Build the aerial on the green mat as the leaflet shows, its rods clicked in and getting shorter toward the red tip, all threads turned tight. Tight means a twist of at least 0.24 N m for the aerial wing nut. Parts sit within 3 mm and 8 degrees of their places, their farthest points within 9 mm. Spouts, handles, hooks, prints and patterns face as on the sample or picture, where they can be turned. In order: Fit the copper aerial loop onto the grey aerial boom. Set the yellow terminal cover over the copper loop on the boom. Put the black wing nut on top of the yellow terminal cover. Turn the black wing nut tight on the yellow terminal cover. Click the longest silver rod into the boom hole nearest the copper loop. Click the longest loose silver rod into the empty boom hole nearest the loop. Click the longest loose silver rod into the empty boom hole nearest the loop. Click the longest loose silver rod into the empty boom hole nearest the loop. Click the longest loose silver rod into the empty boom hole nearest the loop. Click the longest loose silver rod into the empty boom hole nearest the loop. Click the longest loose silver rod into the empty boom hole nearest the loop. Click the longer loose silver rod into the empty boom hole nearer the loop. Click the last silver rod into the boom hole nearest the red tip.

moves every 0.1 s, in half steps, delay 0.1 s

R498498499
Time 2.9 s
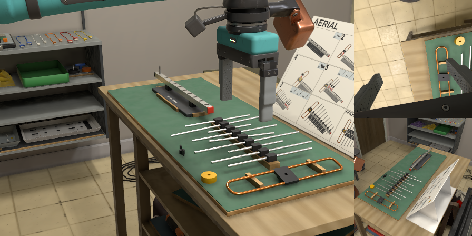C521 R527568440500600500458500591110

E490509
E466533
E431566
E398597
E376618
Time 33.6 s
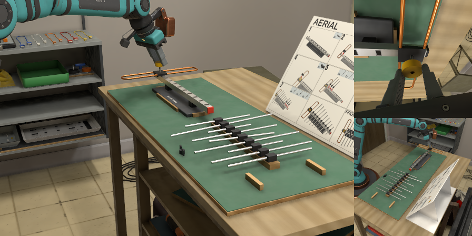C521 R485602660533589530433499574029

R500488500
R500488497
hold
hold
hold
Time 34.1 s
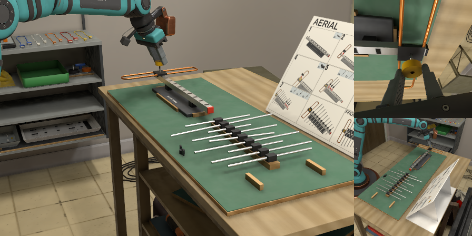C521 R486601660532590530433500574029

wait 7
R497498500
R497500500
hold
hold
R497498497
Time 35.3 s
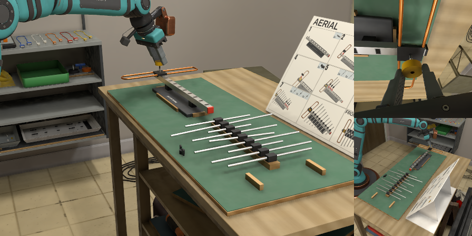C521 R485601660532590529433500574029

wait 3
R499500499
R499504499
R499506499
R500508497
R500504497
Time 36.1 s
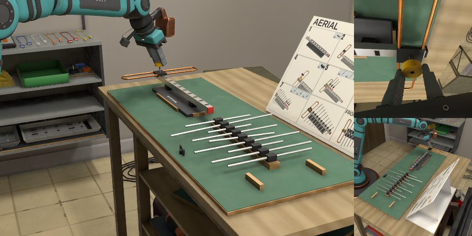C521 R485602661532590529433500574029

hold
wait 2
R499508499
R499520499
R499526499
R500526497
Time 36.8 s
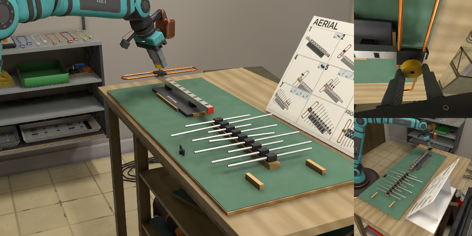C521 R485604661532590530433500574029

R500518497
hold
hold
hold
R499498499501500499515
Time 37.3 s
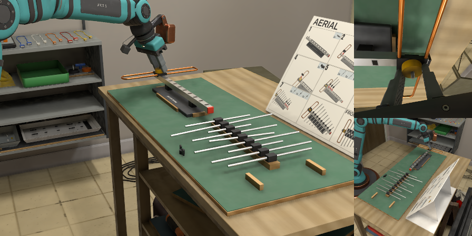C521 R485608661532590530433500574029

hold
hold
hold
R498494496
R498480496
R498466496
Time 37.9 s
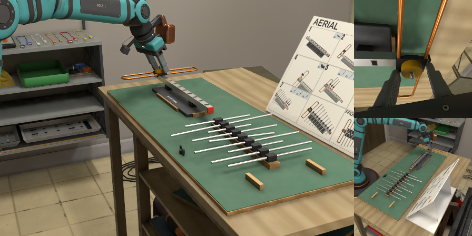C521 R485608661533590530433500574044

R501448490499500501500
R502440477499502501500
R507444442496506504500
R511458402496510507500
R515472366494512510500
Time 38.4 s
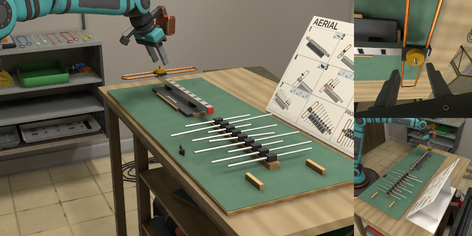C521 R486600657532590528434500575044

R516484347492514512500
R516494338491516511500
R517498336490516512500
R516498333490516513500
R517498333490516513500
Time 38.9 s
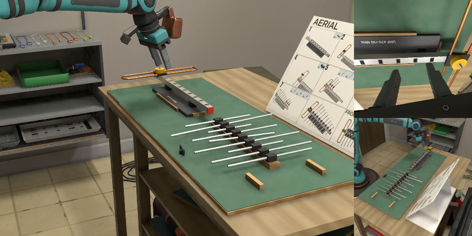C521 R489597629528594521441499581044

R518498334491516513500
R516498334491518513500
R517498335490518512500
R516500334490518513500
R517498333491516511500
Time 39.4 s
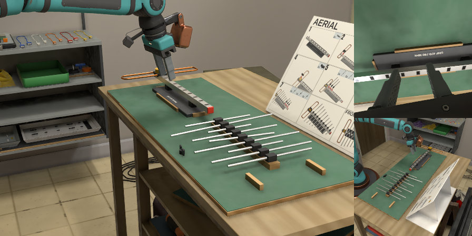C521 R493597598521597514450499587044

R516498335493516512500
R515498334493516514500
R516498335493516514500
R517498335491516514500
R515498336492516514500
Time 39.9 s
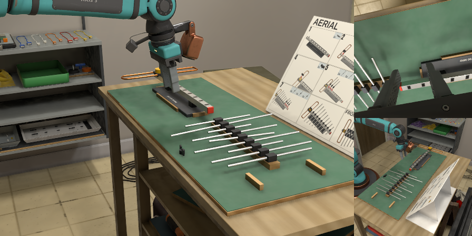C521 R496598568514599508460499592044

R516498335492516514500
R517498336492516514500
R516500339493516512500
R515504346493516513500
R511516365494514511500
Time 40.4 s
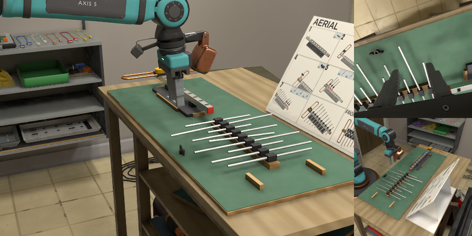C521 R499598537506600503469499595044

R510528388495512509500
R507540419496508507500
R505548445496506505500
R502550468
R501552482
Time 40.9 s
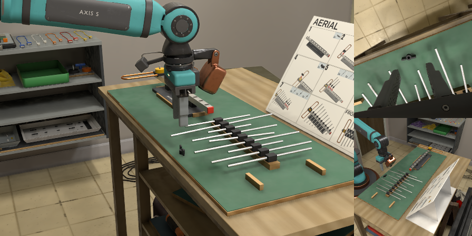C521 R501604519500600500476500597044

R500548492
R499542496
R499530498
hold
hold
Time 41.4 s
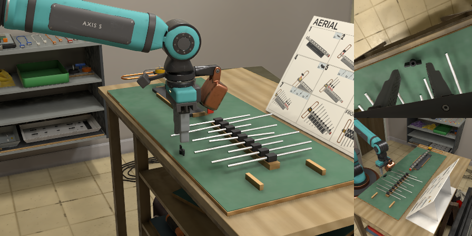C521 R501612518500600500476500597044

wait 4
R498498501
R497500503
hold
hold
hold
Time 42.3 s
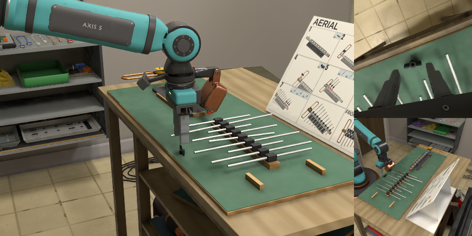C521 R501613518500600500476500597044

hold
R498508500
R499518498
R499532498
R500538498
R499538498500502500500
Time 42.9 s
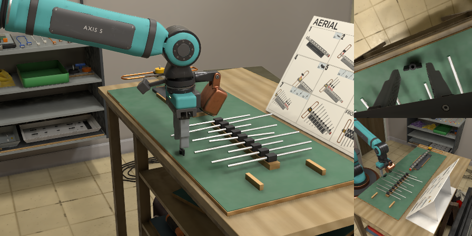C521 R501616518500600500476500597044

R498532500
R498522500
hold
hold
hold
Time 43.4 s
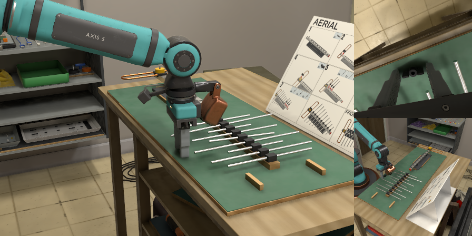C521 R501622518500600500477500597044

hold
R498498500500500500460
R498498500500500500460
R498498500500500500462
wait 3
R498494500
R498482500
R498468500
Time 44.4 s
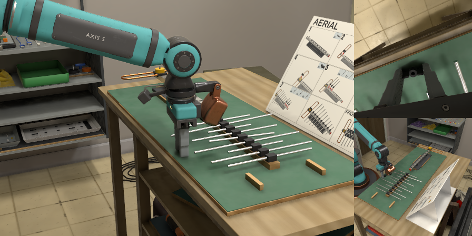C521 R501622518500600500477500597033

R498452500
R498440501
R498430501500498500500
R497420503
R499412506500496500500
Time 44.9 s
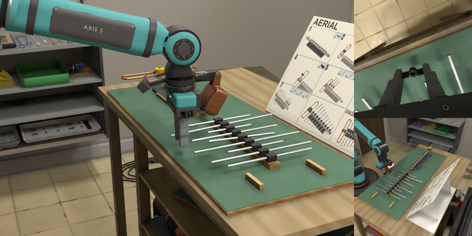C521 R501614518500600500477500597033

R497410512500492500500
R494410533500476500500
R490418562500456500500
R487438592500434500500
R484462615500418500500
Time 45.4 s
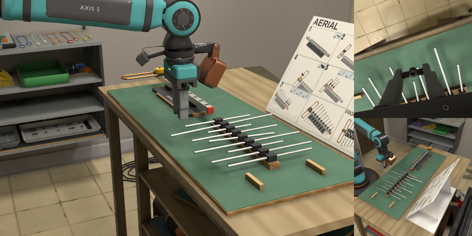C521 R501598521500600500468500595033

R483480628502410501500
R480492634502406501500
R481496636502404501500
R480498636501404501500
R481498636503402500500
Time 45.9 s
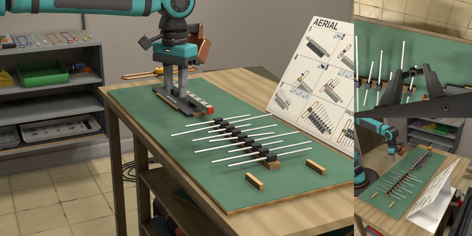C521 R498593544500600499422500563033

R481498636503402501500
R481500636502402499500
R482500638502402499500
R481498637502404500500
R482500635502404502500
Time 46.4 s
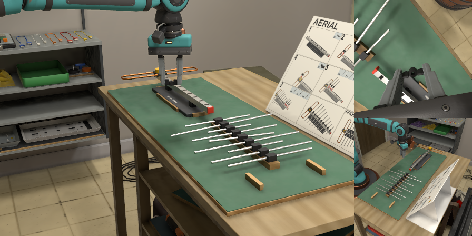C521 R495593570500600499400500505033

R483498635500404502500
R482500635500402500500
R481498635500402500500
R480498635502402501500
R481498634502404501500
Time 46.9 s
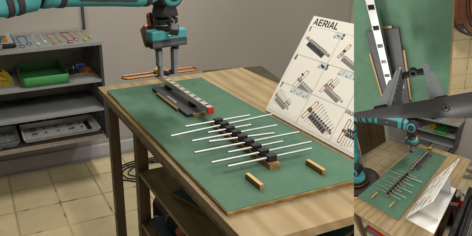C521 R492593595500600499417500445033

R481500635502404501500
R481498635501404501500
R482498635500402500500
R482498634500402500500
R482498635502402499500
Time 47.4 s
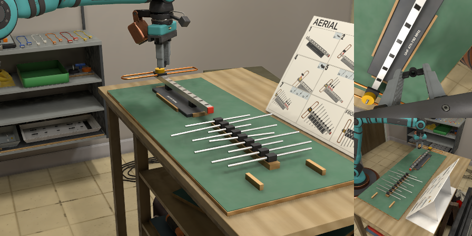C521 R489593621500600499465499406033

R481498634502404502500
R483498632502404502500
R483502624500410500500
R485506613500418500500
R487512590500434500500
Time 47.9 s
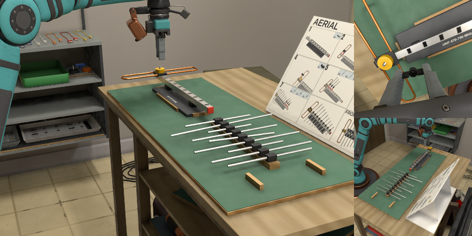C521 R485594646500600500527500404033

R490518567502450501500
R493526541502468501500
R497528521
R497522508
hold
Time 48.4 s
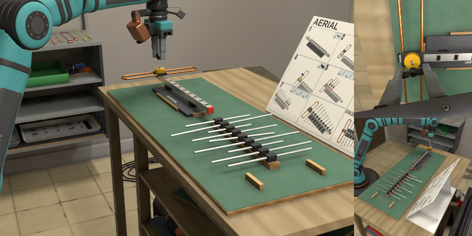C521 R484598659500600500557500418033

hold
hold
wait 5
R501496496
hold
hold
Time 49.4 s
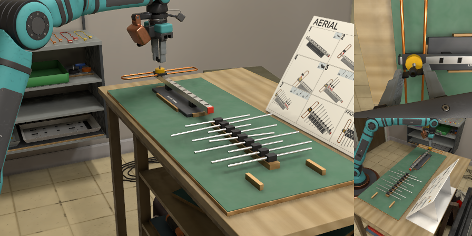C521 R484599660500600500557500418033

R500504497
R500512497
R500512497
R500508497
hold
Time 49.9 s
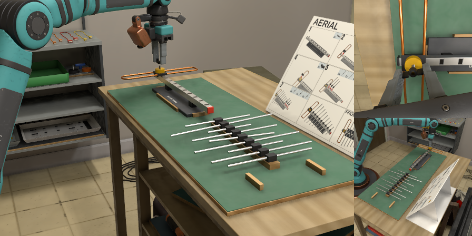C521 R484601659500600500557500418033

R500498497501500498500
hold
hold
hold
R498502499
R498508499
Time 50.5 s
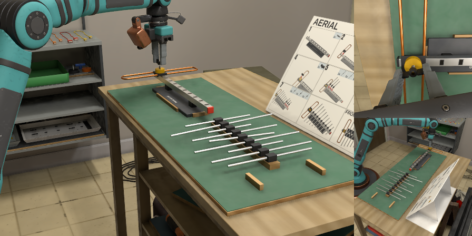C521 R484602659500600500557500418033

R498512499
R498514496
R498512496
hold
hold
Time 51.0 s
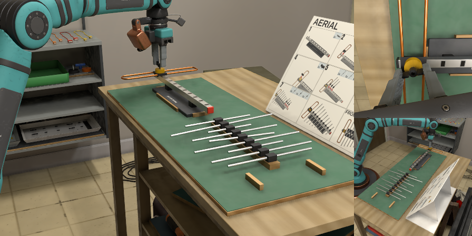C521 R484604659500600500557500418033

R498498499
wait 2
R498498499500544500500
R498498499500588500500
R498498499500628500500
R498498499500646500500
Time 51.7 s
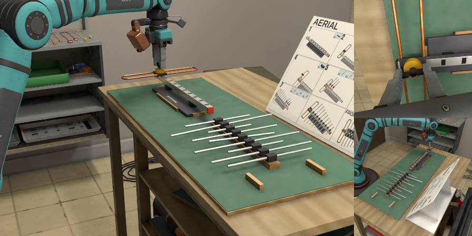C521 R484604659500600500545500410033

R498498499500654500500
R498498498500656500500
R498498498500658500500
R498498499500658500500
R497498499500658500500
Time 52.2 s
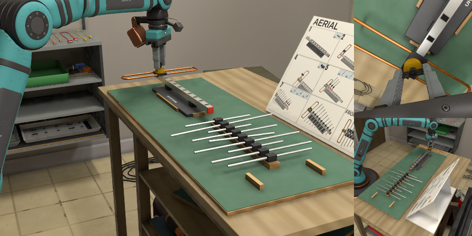C521 R484604659500600500452500412033

R499498498500656500500
R498498499500656500500
R498498499500656500500
R498498499500658500500
R498498500500658500500
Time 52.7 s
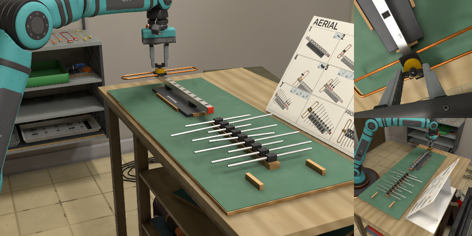C521 R484604659500600500400500493033

R498498500500658500500
R498498501500658500500
R499500498500656500500
R499500499500656500500
R498500499500656500500
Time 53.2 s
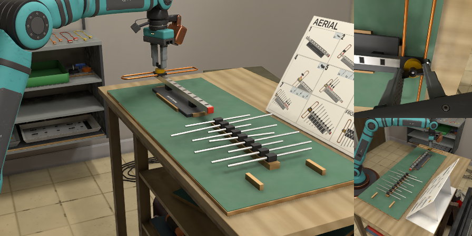C521 R484604659500600500441500581033

R498500499500658500500
R498500500500658500500
R498500500500658500500
R500500500500658500500
R499500498500658500500
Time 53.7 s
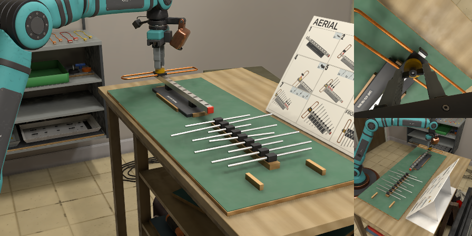C521 R484604659500600500537500593033

R499500498500658500500
R499500499500656500500
R498500499500656500500
R498500499500650500500
R498500500500612500500
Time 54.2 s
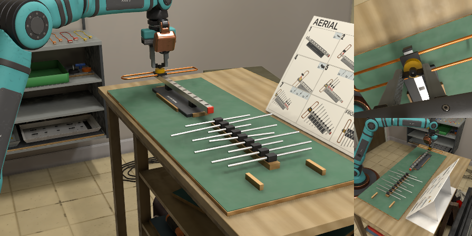C521 R484605659500600500598500519033

R498500498500570500500
hold
hold
hold
hold
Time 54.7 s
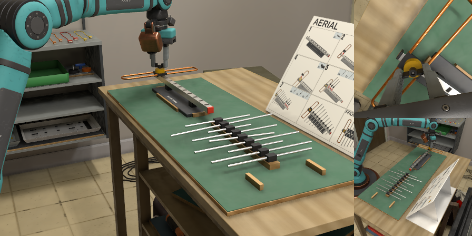C521 R484605659500600500595500470033

hold
R499500498500500500510
hold
hold
hold
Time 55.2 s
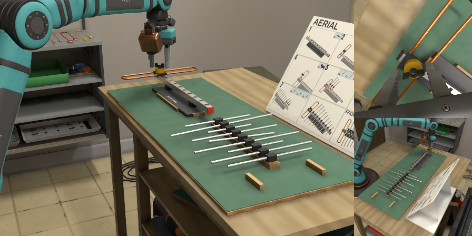C521 R484605660500600500595500470043

R499494498500492500500
R499494498500454500500
R499494498500408500500
R497494497500370500500
R497494496500350500500
R498494498500342500500
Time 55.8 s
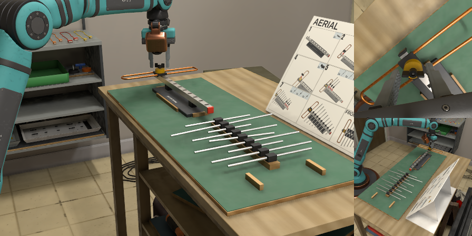C521 R484605660500600500600500503043

R499494498502338500500
R499494497502338501500
R500494497500338500500
R499492496500338500500
R499494498500338500500
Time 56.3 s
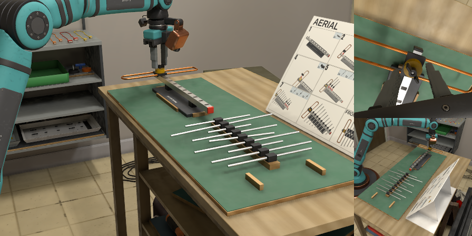C521 R484604659499600500548500587043

R499494496500338500500
R498494498502338500500
R498494498502338500500
R499492497502338501500
R499494497500338500500
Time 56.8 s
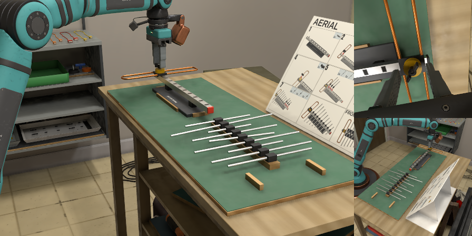C521 R484604659500600500448500586043

R500494497500338500500
R500494497500338500500
R498494496500338500500
R499494496500338500500
R498494498500346500500
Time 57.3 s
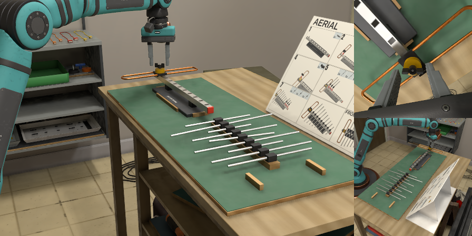C521 R484603659500600499400500498043

R499494498500384500500
hold
hold
R500496497
hold
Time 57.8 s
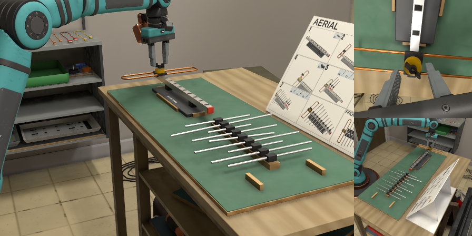C521 R484603659501600500425500434043

hold
hold
R500496497500500500460
R500496497500500500460
R500496497500500500463
hold
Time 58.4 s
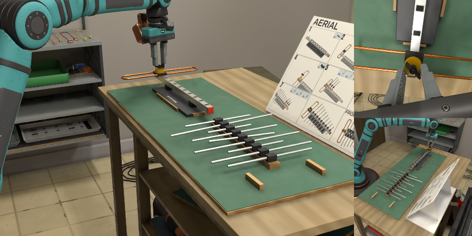C521 R484603659500600500426500433016

hold
hold
R500498497500506500500
R500498497500546500500
R500498497500592500500
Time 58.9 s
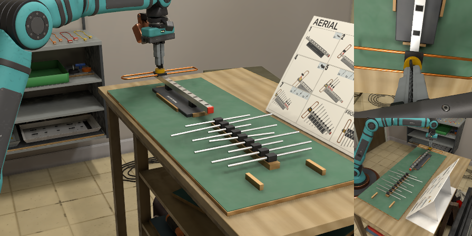C521 R484603659500600499425500434003

R500498497500630500500
R499498497500650500500
R499498497500658500500
R498498498500660498500
R498498498500662498500
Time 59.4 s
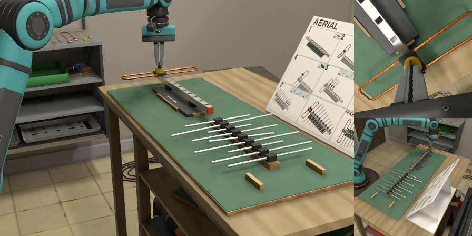C521 R484603659499600499401500511003

R497498497500662498500
R498498496500662500500
R498498497500662500500
R497498497500662500500
R497498498500662500500
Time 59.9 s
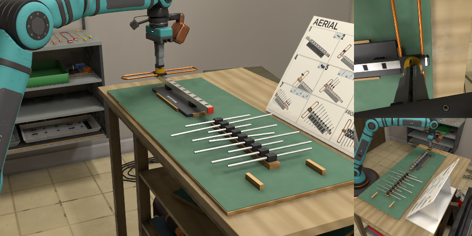C521 R484603659499600500460500592003

R496498499500662500500
R498498498500662500500
R498498498500662500500
R497498499500662500500
R497498499500662500500
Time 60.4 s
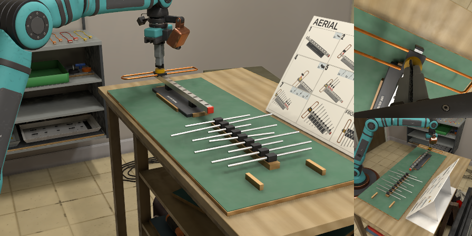C521 R484603659500600501559500581003

R497498500500662500500
R497498500500662500500
R497498501500654500500
R498498500500616500500
hold
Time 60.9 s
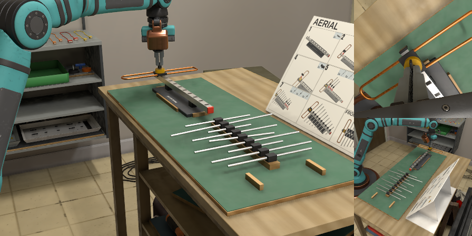C521 R484603659500600501600500491003

hold
hold
hold
hold
R498498501500500500540
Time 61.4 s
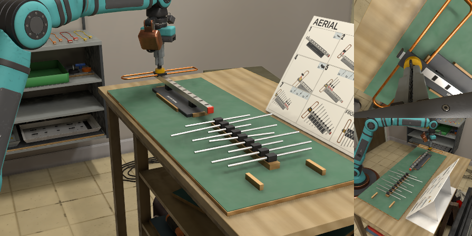C521 R484603659501600501595500470003

hold
hold
hold
R499496496500492500500
R499496498500454500500
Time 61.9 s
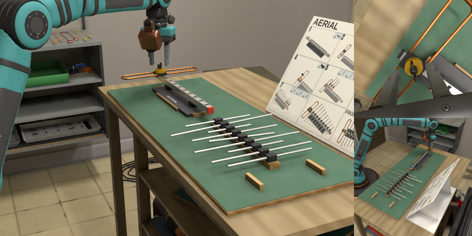C521 R484603660500600500595500470043

R499496498500410500500
R499496498500372500500
R499496496500352500500
R498496496500344500500
R498498498500342500500
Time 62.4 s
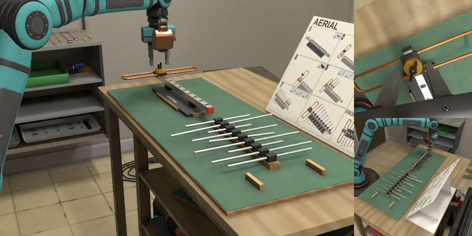C521 R484603659500600500595500532043

R499498497500342500500
R500498497500342500500
R500496497500340500500
R498496497500340500500
R499496498500340500500
